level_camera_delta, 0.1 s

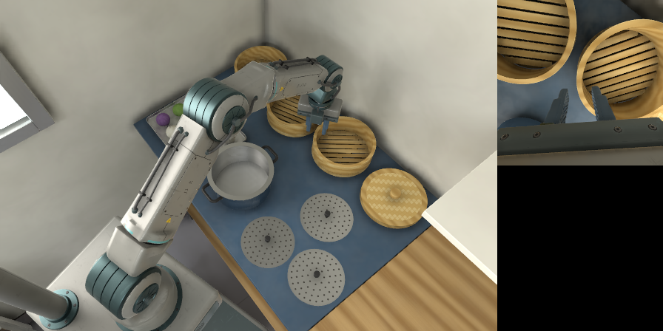R 146 941 678, 1 100 0, 95 -1 -30, 34. Camera 1042, -5 86 51, 100 5 0

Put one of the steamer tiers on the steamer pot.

R501509501
